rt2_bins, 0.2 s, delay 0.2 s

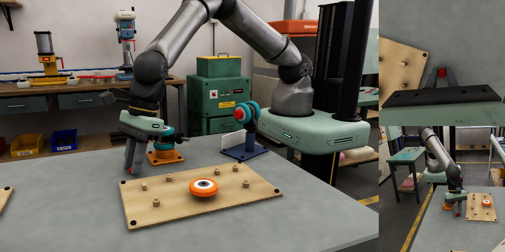R 672 239 17, 27 11 -96, 38 -92 0, 23. Camera 738 820 285, -32 -90 -29, -94 34 -2

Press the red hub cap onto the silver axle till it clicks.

0 127 127 144 128 128 126 225
